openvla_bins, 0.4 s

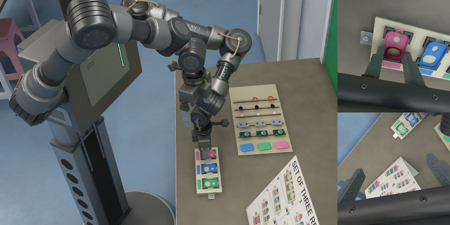R 87 -4 1358, 11 73 68, 52 -62 59, 110. L 142 154 1754, 11 73 68, 0 68 -73, 33. Camera 1349, -11 -73 -68

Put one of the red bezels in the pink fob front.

128 128 128 128 128 128 255 129 127 128 128 129 129 17
